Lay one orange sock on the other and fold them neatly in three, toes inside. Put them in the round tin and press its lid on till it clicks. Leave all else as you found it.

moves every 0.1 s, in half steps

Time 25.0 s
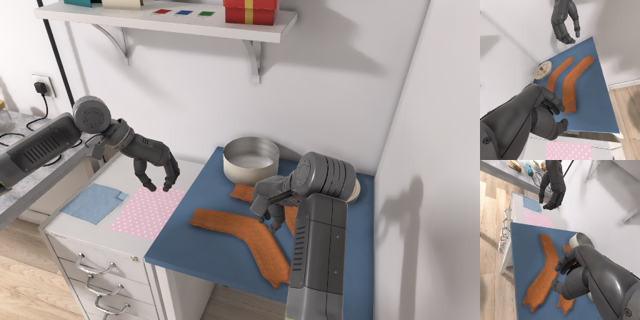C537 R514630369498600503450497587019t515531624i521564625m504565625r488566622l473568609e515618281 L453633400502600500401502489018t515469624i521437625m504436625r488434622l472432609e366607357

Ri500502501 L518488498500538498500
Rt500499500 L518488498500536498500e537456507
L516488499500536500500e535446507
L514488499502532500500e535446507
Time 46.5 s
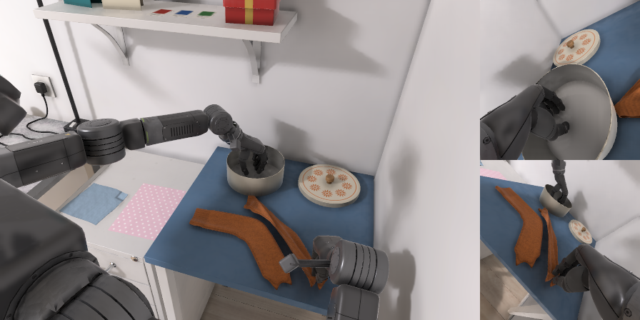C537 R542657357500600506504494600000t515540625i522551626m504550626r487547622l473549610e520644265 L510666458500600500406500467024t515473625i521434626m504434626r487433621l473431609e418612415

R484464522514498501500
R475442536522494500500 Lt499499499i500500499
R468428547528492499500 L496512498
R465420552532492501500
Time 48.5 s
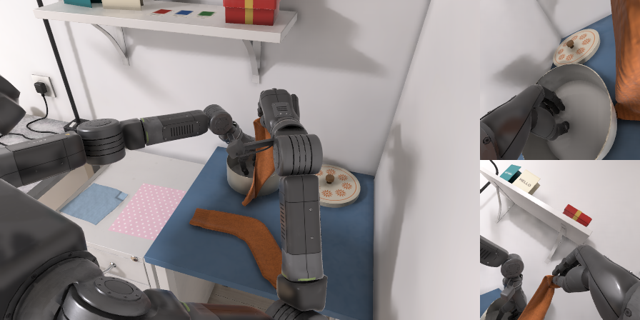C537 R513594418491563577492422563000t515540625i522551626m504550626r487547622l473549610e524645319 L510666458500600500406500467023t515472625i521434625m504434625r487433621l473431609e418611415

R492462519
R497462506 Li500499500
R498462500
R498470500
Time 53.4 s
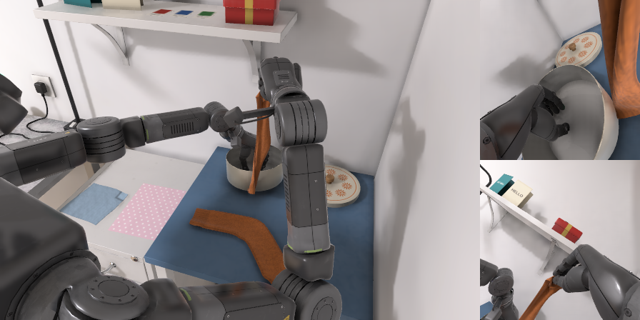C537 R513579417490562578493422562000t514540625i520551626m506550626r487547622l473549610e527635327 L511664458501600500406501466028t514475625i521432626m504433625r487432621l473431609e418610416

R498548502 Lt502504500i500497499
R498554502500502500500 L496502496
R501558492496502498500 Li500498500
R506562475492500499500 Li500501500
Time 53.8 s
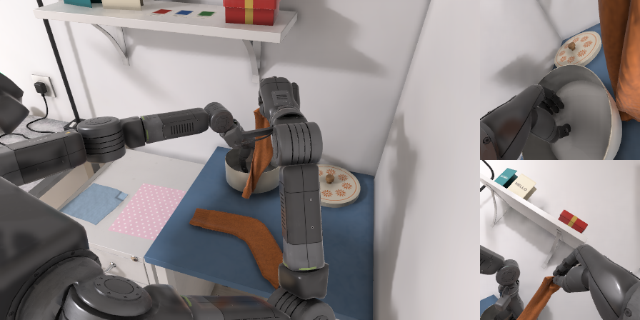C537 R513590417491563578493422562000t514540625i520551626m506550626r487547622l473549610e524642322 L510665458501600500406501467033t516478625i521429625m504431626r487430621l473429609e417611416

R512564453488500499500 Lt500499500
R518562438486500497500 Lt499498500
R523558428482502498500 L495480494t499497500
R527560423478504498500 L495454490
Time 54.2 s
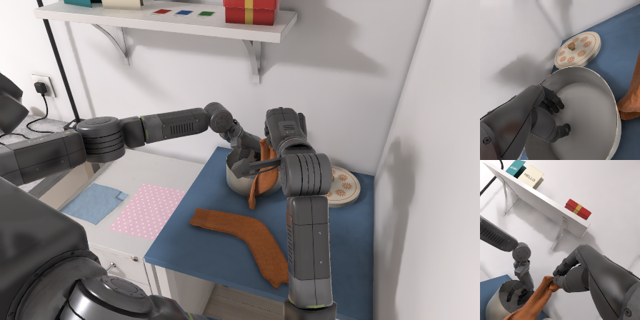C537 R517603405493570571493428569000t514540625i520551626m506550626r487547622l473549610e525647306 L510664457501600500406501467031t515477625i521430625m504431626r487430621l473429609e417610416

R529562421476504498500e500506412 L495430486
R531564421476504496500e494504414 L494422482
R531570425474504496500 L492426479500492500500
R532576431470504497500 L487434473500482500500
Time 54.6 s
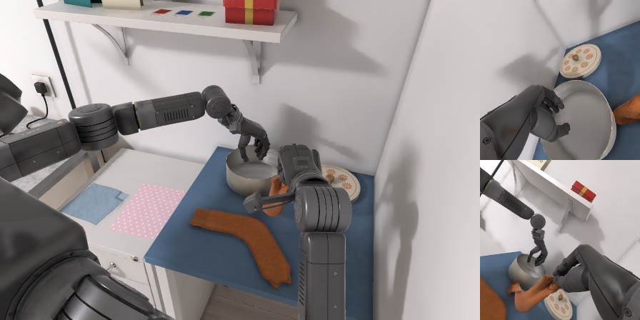C537 R524617388496581559494441581000t514540625i520551626m506550626r487547622l473549610e524648287 L510649454501600501406501465030t515476625i521430625m504431626r487430621l473429609e412604421

R530582439466502497500 L483452469500472498500
R529586447464500497500 L483472467500468498500
R528590453462500498500 L483486467500464498500e485478511
R528590459462500498500 L483492469502462500500
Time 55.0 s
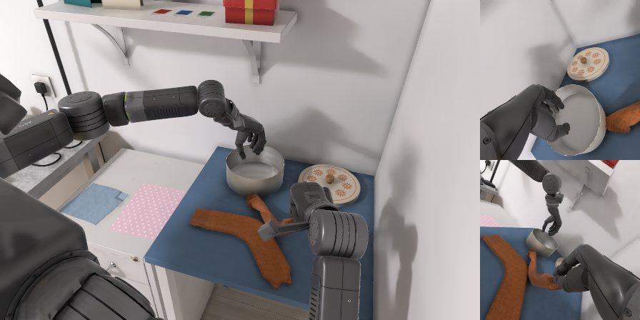C537 R531636376498593537494463593000t514540625i520551626m506550626r487547622l473549610e523646275 L507643448502600501416502445030t515476625i521430625m504431626r487430621l473429609e407599425

R523588466466500497500 L483496471502462500500
R518584474470500497500m499490495 L483498469502464498500
R512578483476500496500e495504494 L483498469500464498500
R509564489480500498500 L483496471500462498500
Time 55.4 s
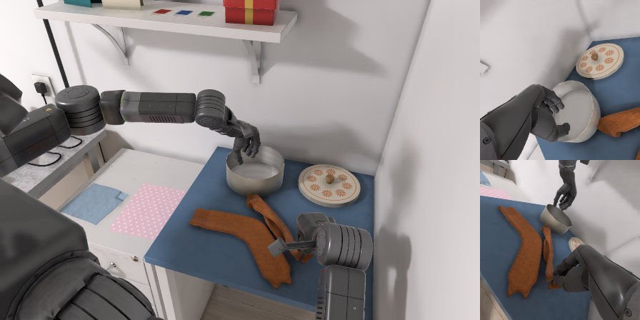C537 R535654370499599516493484599000t514540625i520551626m505550626r487547622l473549610e523644271 L504642442502600503434504425030t515476625i521430625m504431626r487430621l473429609e406596425

R505544493486500499500 L483498469500462498500
R502518496 L483500471502464500500e517490488
L486512475502470500500e517496488
L490526483500480500500
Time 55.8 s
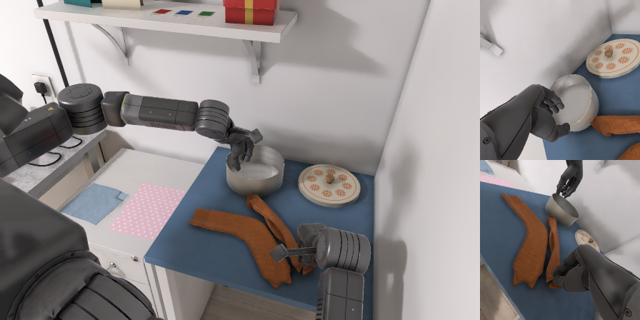C537 R536660368499600510493490599000t514540625i520551626m505550626r487547622l473549610e522645272 L501643437502600505454506411030t515476625i521430625m504431626r487430621l473429609e409595423

L493530491498490500500
hold
hold
hold
hold
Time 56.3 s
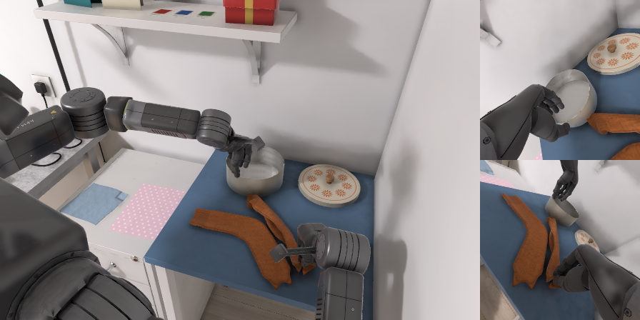C537 R536660369499600510493490599000t514540625i520551626m505550626r487547622l473549610e522645272 L500647436502600504458505409030t515476625i521430625m504431626r487430621l473429609e409597423

hold
L497520494t500496500i500503500m500504500r500503500l500503500
L497540488502498500500t500494500i500504500m500505500r500505500l500505500
L497552488i500504500m500506500
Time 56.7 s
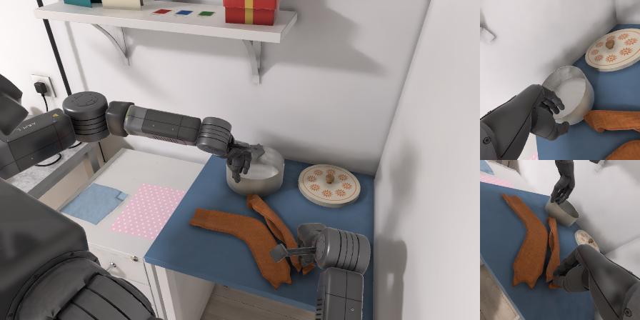C537 R536660369499600510493490599000t514540625i520551626m505550626r487547622l473549610e522645272 L500653434502600505459505409023t515472625i521433625m504435626r487434621l473432609e410599423

L498544496t500495500i500504500m500506500r500505500l500505500
L496528500t500495500i500504500m500506500r500505500l500504500
Lt500495500i500504500m500506500r500499500l500504501
Lt500495500i500505500m500506500
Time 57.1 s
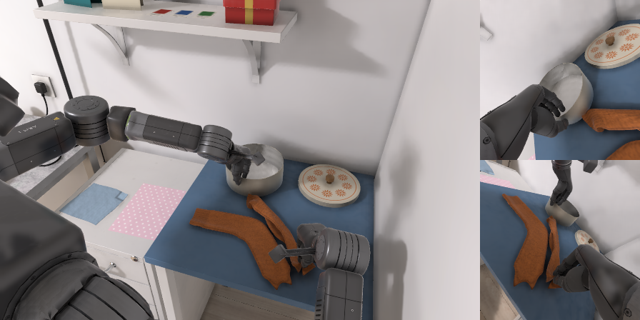C537 R536660368499600510493490599000t514540625i520551626m505550626r487547622l473549610e522645272 L500655435501600508459508409011t515466625i521438625m504442626r487437621l472437609e411601422

Lt500495500i500505500m500506500l500504501
Lt500495500i500505500m500506500l501504500
Lt500500499i500505500m500505499l501505500
Lt500500499i500505500l501505500
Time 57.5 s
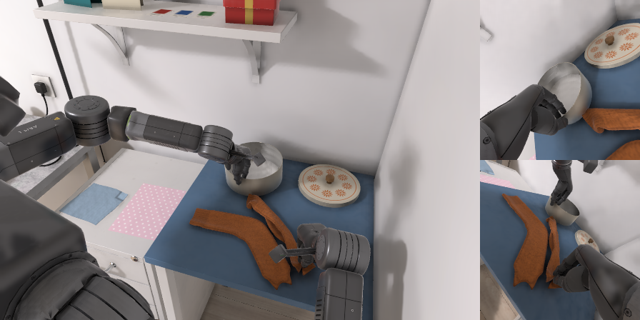C537 R536660368499600510493490599000t514540625i520551626m505550626r487547622l473549610e522645272 L500655435501600508459508409004t515465625i521444625m504448626r487435621l471440609e411601422

Li500505500m500501499l501505500
Lt500496499i500502500l502506500
Lt501488497i500503498m500502499r500501500l502507501
L498518498t502480493i500506496m500504498r500502500
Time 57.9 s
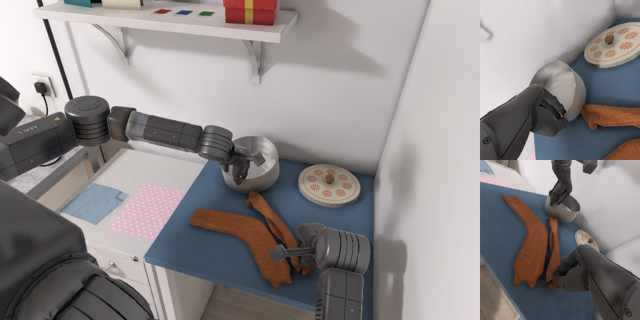C537 R536660368499600510493490599000t514540625i520551626m505550626r487547622l473549610e522645272 L500656434500600507459507409000t516463624i521448625m504449625r487435621l470451608e411601422

L498514500494500497500t502477491i499508496m501506498
L501496506488500499500t501480492i499510496m501505498r501502499l501497501
L503474512484500501500r501502499e502484498
L507458515482500502500m500506497e508474495
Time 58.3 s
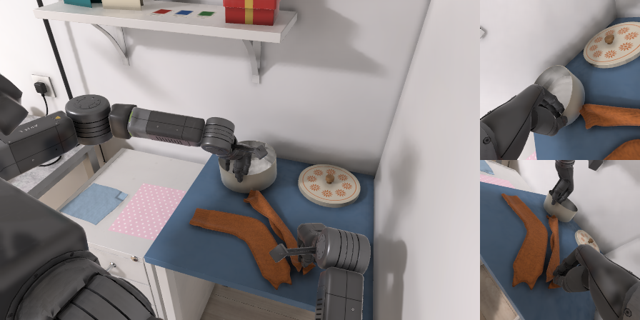C537 R536660369499600510493490599000t514540625i520551626m505550626r487547622l473549610e522645272 L501653435498600500459499409000t516461624i521447625m505449625r488438621l471450609e411601422

L507448515482500504500t501482493l501500500
L507448515484500505500l501501500
L508446519484500505500
L510452523484500505500
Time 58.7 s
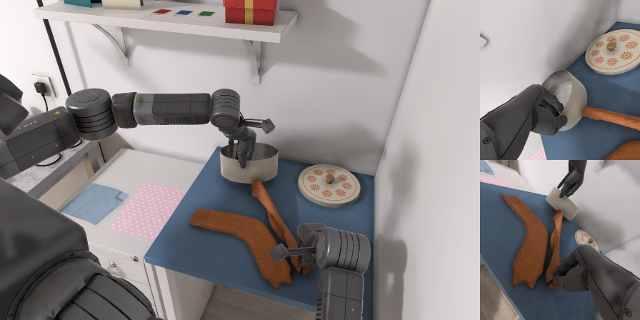C537 R536660369499600510493490599000t514540625i520551626m505550626r487547622l473549610e522645272 L503643439494599488459487410000t516460623i521447625m504449625r488438621l472451609e415595419

L513454527484500505500
L513458527484500505500t500484493
L510464525486500505500
L505476514492500503500
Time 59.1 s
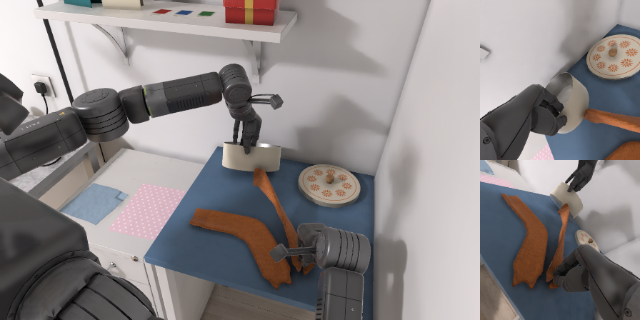C537 R536660369499600510493490599000t514540625i520551626m505550626r487547622l473549610e522645272 L506635444490597477460475412000t516460623i521446625m504449625r488438621l472451609e424591410

hold
hold
hold
Lt500485495m501508496
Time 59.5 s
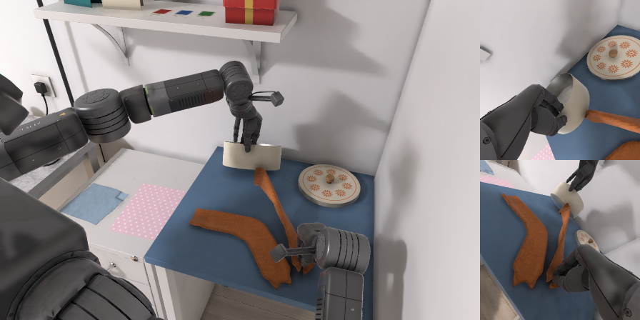C537 R536660369499600510493490599000t514540625i520551626m505550626r487547622l473549610e522645272 L506635444490597477460475412000t516460623i521447625m504449626r488438621l472451609e425591409

hold
hold
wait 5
R500498496500502498500
R501498490500504498500
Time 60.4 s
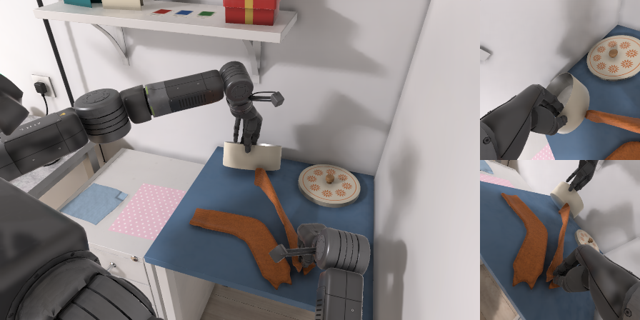C537 R537660368500600510494490599000t514540625i520551626m505550626r487547622l473549610e522645271 L506635444490597477460475412000t516460624i521446625m505449626r488438621l472451609e425591409

R501500488500504500500
R501500488500504500500
R501500488500506500500 Lt499485494m500509495
R501500488500506500500
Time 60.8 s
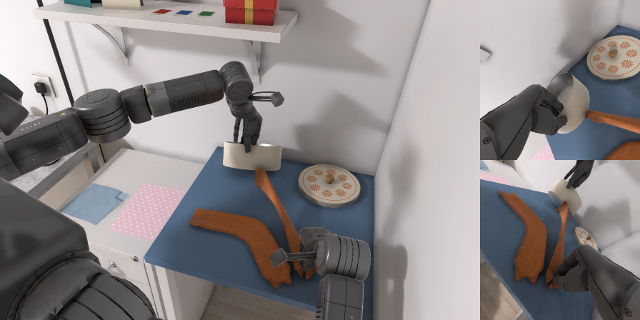C537 R537660366500600510498490599000t514540625i520551626m505550626r487547622l473549610e521645269 L506635444490597477460475412000t516460624i521446625m504449626r488438621l472451609e425591409

R501500488500504500500
R501500488500504500500
R501500488500506500500
R501500488500506500500
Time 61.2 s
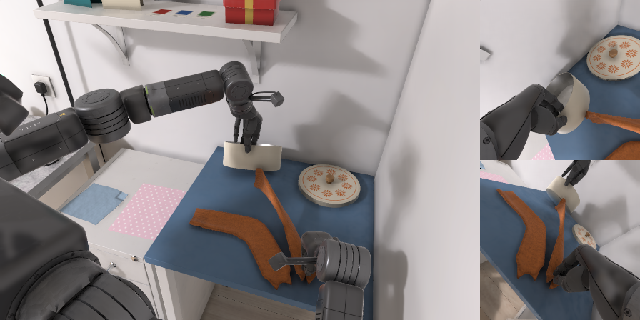C537 R538661363500599510502490599000t514540625i520551626m505550626r487547622l473549610e520645267 L506635444490597477460475412000t516460624i521447625m504449626r488438621l472451609e425591409

R501500488500506498500
R501502488
R501502488500504500500
R501500488500504500500
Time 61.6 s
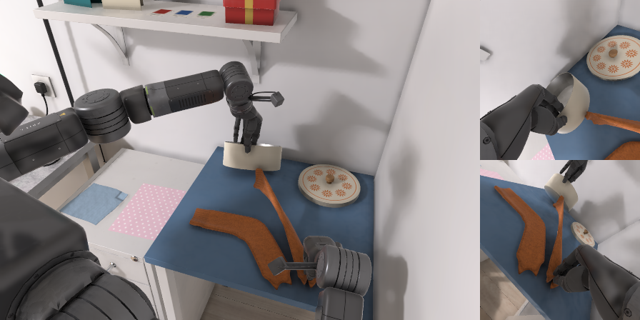C537 R539662361501599510505490599000t514540625i520551626m505550626r487547622l473549610e518646264 L506635444490597477460475412000t516460624i521447625m504449626r488438621l472451609e425591409

R501500488500506500500
R501500488498506500500
R501500488498506500500
R503500488 Lt499486494i499511495m501509494
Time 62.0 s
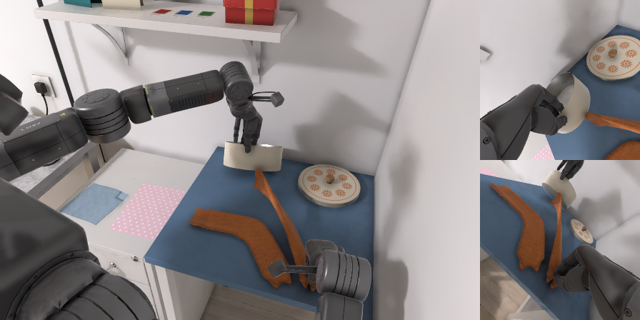C537 R539662359501600510509490599000t514540625i520551626m505550626r487547622l473549610e517646263 L506635444490597477460475412000t516461624i521447625m504449626r488438621l472451609e425591408

R503502486500504500500
R501502488500506500500
R501500488500506498500
R501500486500504498500
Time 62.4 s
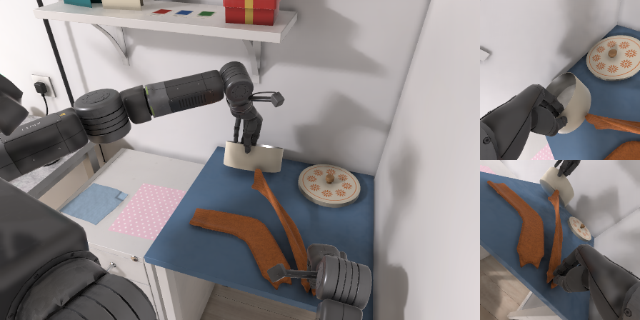C537 R540663357502599510512490599000t514540625i520551626m505550626r487547622l473549610e515647261 L506635443490597477460475412000t516462624i520448624m504450625r488438621l472451609e425591408

R501500488500504500500
hold
hold
hold
L490510497506500499500
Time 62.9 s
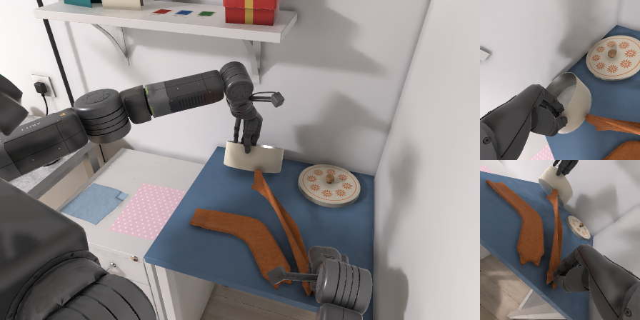C537 R540663356501599511513489599000t514540625i520551626m505550626r487547622l473549610e514648260 L506635443490597477460475412000t516462624i520448624m504450625r488438621l472451609e425591408

L483524490510500497500
L479534486512498495500t499484494i500508496
L479534486512498495500
R500498498 L480536484512500495500
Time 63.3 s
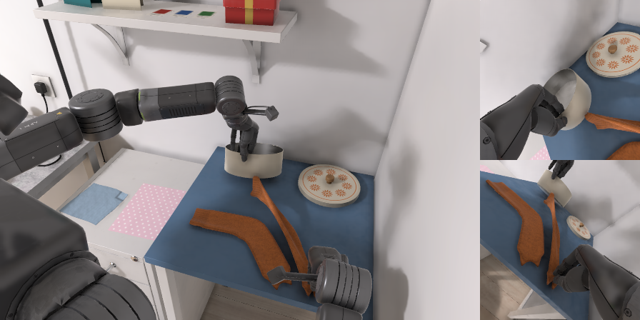C537 R540663356501599510513489599000t514540625i520551626m505550626r487547622l473549610e514648260 L503641441492598484459482410000t515462624i520449624m504450625r488438621l472451609e418595417

R500498500498498498500 L482534484510500495500e474512523
R502498518496490498500 L483534486510500495500
R505496536496478500500 L483530488508498497500
R508494545496472500500 L487522493
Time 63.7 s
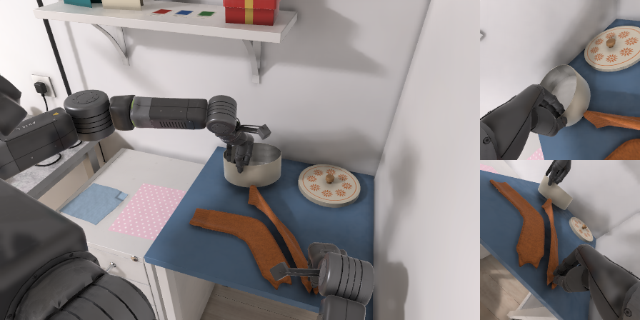C537 R541663359501600509506491599000t514540625i520551626m505550626r487547622l473549610e518645263 L501648437496599491459490409000t515462624i520449623m504449625r488438621l472451609e412597421

R506494548496472498500 L494508499502500500500t500483494i500506498m501510494
R504496548496474498500
R502498544496476498500
R502502542496478498500
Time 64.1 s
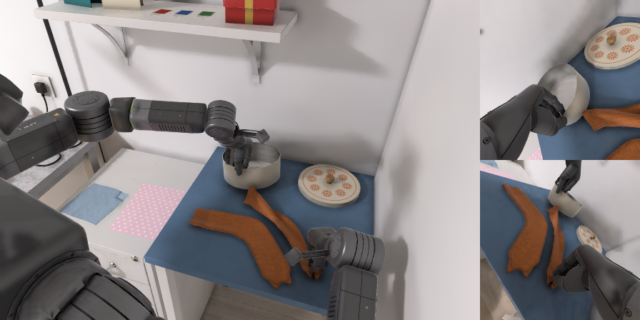C537 R542663368500600505487495599000t514540625i520551626m505550626r487547622l473549610e525642274 L500650437496600492459491409000t515462624i521449624m504449625r488438621l472451609e412598421

R502506538496480498500
R499508536498484500500
R499506530498486500500
R498504518
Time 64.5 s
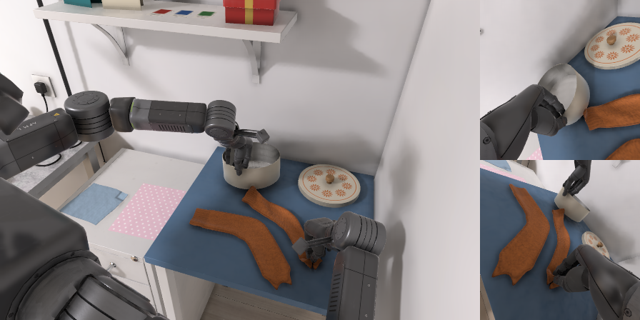C537 R543665376499600502475498597000t514541625i520551626m505550626r487547622l473549610e528643284 L500650437496600492459491409000t515462624i521449624m504449625r488438621l472451609e412598421

R499500506500496498500
R498498500
hold
hold
hold
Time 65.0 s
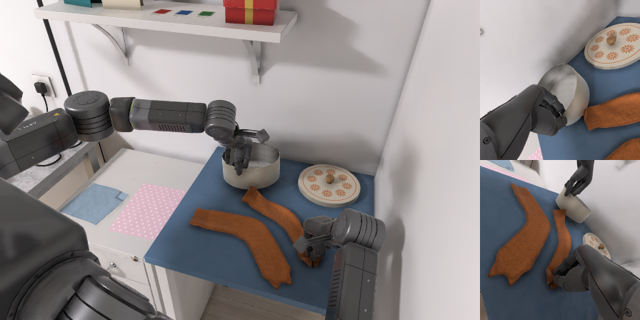C537 R543665377500600502473498596000t514541625i520551626m505550626r487547622l473549610e528643285 L500650437496600492459491409000t515462624i521449624m504449625r488438621l472451609e412598421

R496498502 L496510504504500496500
R497498506 L495522509509500493500
R495498509 L495530511511500493500t501484494l500499500
R495498509 L495528511512500495500
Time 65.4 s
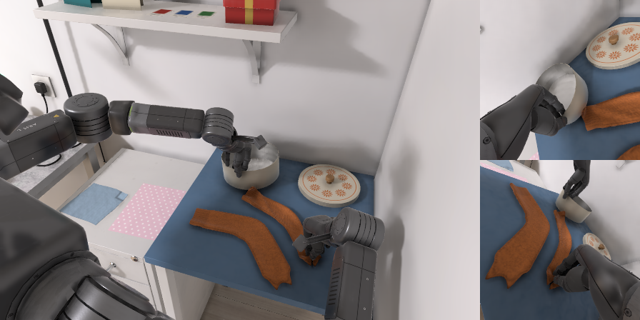C537 R543665378500600502474498596000t514541625i520551626m505550626r487547622l473549610e528643286 L500654439499600497459497409000t515462624i521449624m504449625r488438621l472452608e410600422

R497498508 L495524509510500495500
R497498508 L495524507506500495500t500483494l499496502
hold
Lt501480492i499507497m500504499l499495503
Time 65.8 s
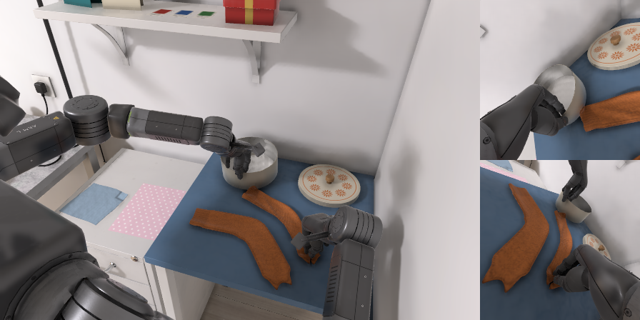C537 R542666379500600502474498596000t514541625i520551626m505550626r487547622l473549610e528643287 L501655440501600503458503409000t517462624i521449624m504451624r488438621l473455607e410601422

L492522503498498498500
hold
hold
L494522505
hold
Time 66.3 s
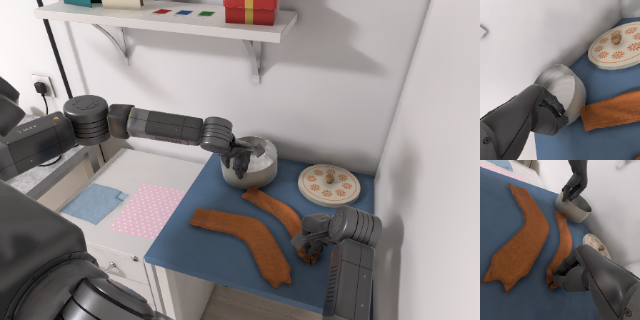C537 R542665379500600502474498596000t514541625i520551626m505550626r487547622l473549610e528643288 L500655440501600504458504409000t518462624i520448624m504450625r488438621l474455607e410601422

hold
R500498504
hold
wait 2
Rt504528487i499484493m500493495r500502500l499502500 L494514501498500498500t500490497i500504499m500502499l499498501
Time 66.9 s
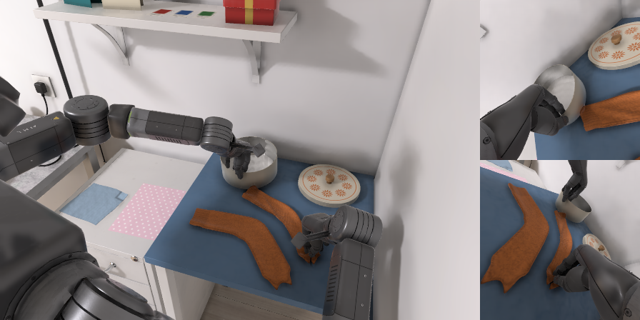C537 R542665379500600502474498596000t514541625i520551626m505550626r487547622l473549610e528643288 L500655440500600504458504409000t518462624i520448624m504450625r488438621l474455607e410601422

Rt503512495i500498499m499502498r500508500l499507500 L496506500t500501500i500501500m500501500l500501500
R500498500t501494499i500510500m499511499r499516500l499515501 L498502500i500499500m500499500r500499500l500499500
R500496496t501487500i499514500m500515500r500513500l500516500 L496498500t500502500i500498500m500498500r500498500l499498500
R499492494t502484500i499515499m501514500r501508499l500511500 L496494498500500498500t500501500i500497500m500497500r500497500
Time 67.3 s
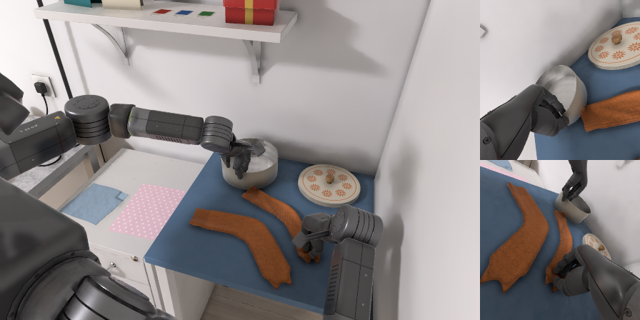C537 R543666379500600502473498596012t515534624i521561626m504562625r487561622l472564610e528643288 L500655441500600503458503409002t518464624i520446625m504448625r488437621l474454607e410601423

R497488492t501489500i500508499m500507500r501506500l501506499 L496492496t500502500i500497500m500497500r500496500l498497501
R497486494t500496500i500502500m500501500 L498486498t499508500i500491500m500488500r500491501l499487502
R498482496 L498482498t498509500i500490501m500487500r500490501l498481502
R498476500t500501500 L498464500498508500500t497506500i500491501r500493501e494478503
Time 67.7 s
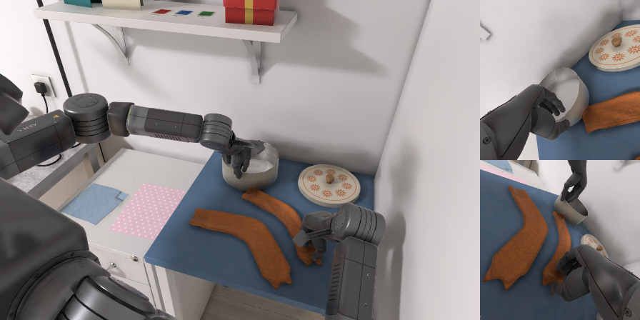C537 R543663378500600502473498596024t515527624i521566626m504566625r488565622l473568609e528642287 L500652440501600504458504409020t517472624i521437625m504437625r488427621l472439609e410600423

R496468504t500501500 L498450502498518498500r499499500l500490501e485470509
R492458517 L501448512498528498500r499502500l501494500
R487454531 L504464522498532498500r500504500
R477460550500494500500 L507480529498534500500r500504500l500498500
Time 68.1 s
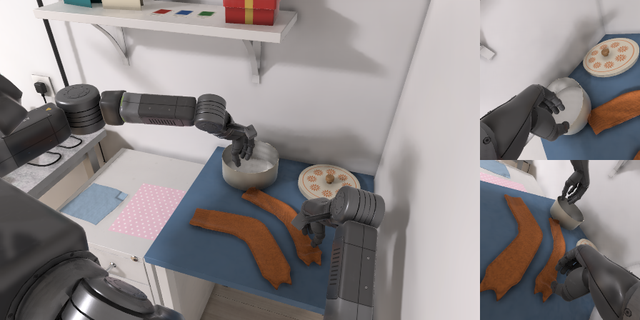C537 R541655383500600502473498596023t515528624i521565626m504565625r488565622l473568609e530640292 L502644443502600502441503419023t515473624i521435626m504434625r488429622l473431609e406596425

R468472565500488500500 L507492531500536500500i500499500r500505500
R461486576500482500500 L509498533500536500500
R455494579500478500500 L509498535500536498500
R453500579500476500500 L509502533500536498500
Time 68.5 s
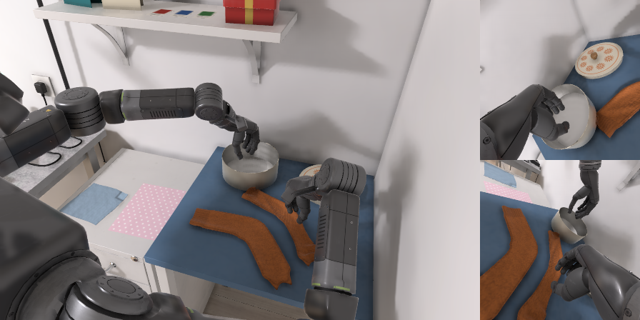C537 R534652399500600502460498592023t515528624i521565626m504565625r488565622l473568609e530640308 L504643450502600501422502438024t515473624i521434626m504434625r487433621l473431609e405598426

R453502579500476502500 L509508531500536500500
R453502579502476502500 L509526529500534500500
R455502579502478500500 L506546526502530498500
R455504579502478500500 L501566516502518498500
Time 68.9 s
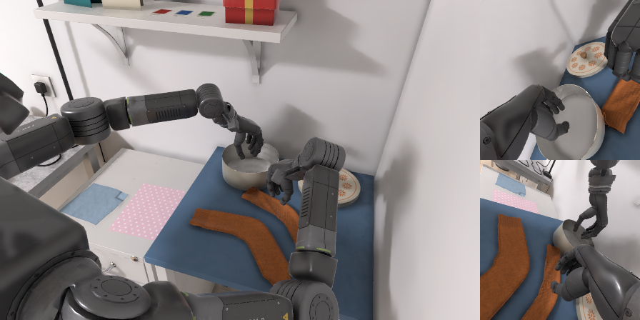C537 R525653416498600502446498584023t515528624i521565626m504565625r488565622l473568609e526638326 L506651456503600501410503457024t515473624i521434626m504434625r487433621l473431609e407603424

R458508570500480500500 L499576506e509538489
R470520547502486500500 L498572498e509532489
R484528524 L498556496
R494522505500498500500 L498538496
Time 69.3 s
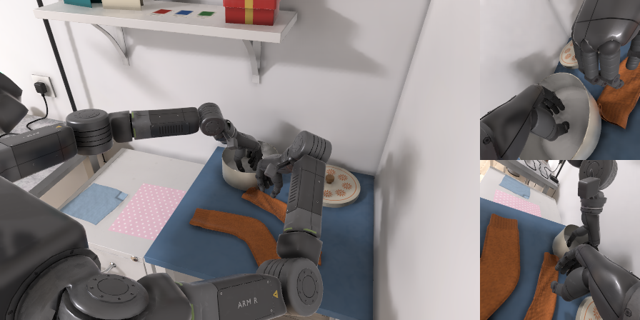C537 R520658424498600502439497579023t515528624i521565626m504565625r488565622l473568609e521636336 L506665457503600501410503457024t515473624i521434626m504434625r487433621l473431609e408610423

L498522498
R498498500 L496514500
L496512498
L496516498
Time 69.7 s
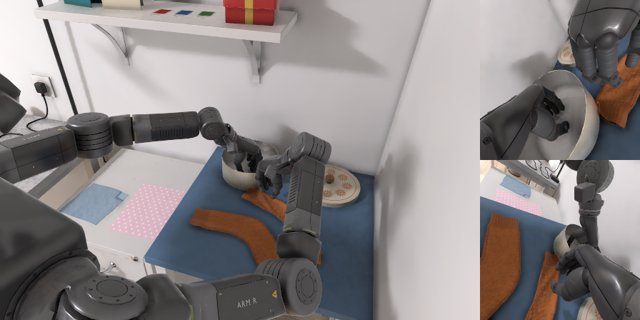C537 R520658424498600502438497579023t515528624i521565626m504565625r488565622l473568609e521636336 L506666457503600501410503457023t515472624i521434626m504434625r487433621l473431609e408612422

L496520500
L496522500t500501500
hold
hold
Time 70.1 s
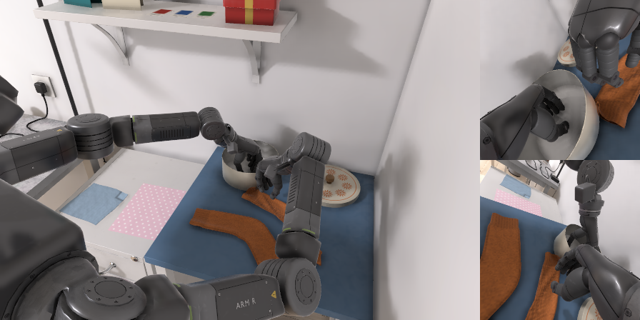C537 R520659424498600502438497579023t515528624i521565626m504565625r488565622l473568609e521636337 L506667457503600501410503457023t515472624i521434626m504434625r487433621l473431609e409612422

Lt500501501
R498500500t500498500i500502500m500502500r500503500l500503500
R498514498 Li501500500
R498532496502500500500m500502500 Lt500502501
R497540494
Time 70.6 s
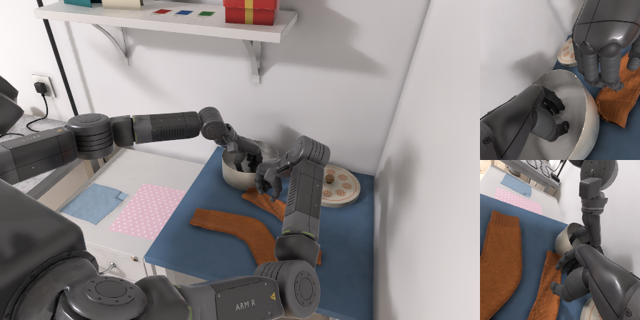C537 R519662424498600502438497579026t515526624i521567626m504567625r488568622l473570609e520638336 L506667457503600500410503457023t515472624i521434626m504434625r487433621l473431609e409612421

R498536496 Lt499502502
R498522498
R498512500
R498504500
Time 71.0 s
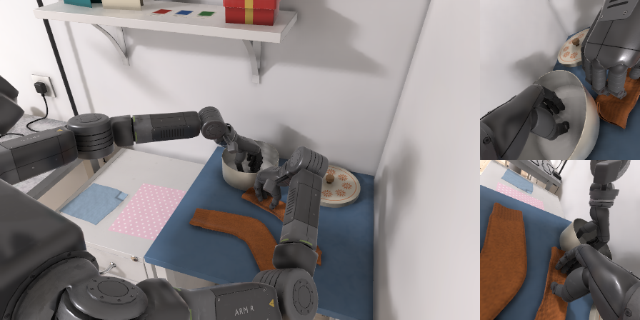C537 R519667423498600503438496579026t515526624i521567626m504568625r488568622l473570609e520641334 L507666457503600500410503457023t515472625i521434626m504434625r487433621l473431609e409612421

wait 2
Rt500499501 Lt500503500
hold
Rt501499501
Lt500503500
hold
Rt501503500i500496500m500497500r500497500l500497500
R498504502t500506500i500494500m500495500r500494500l500495500 Lt500503501
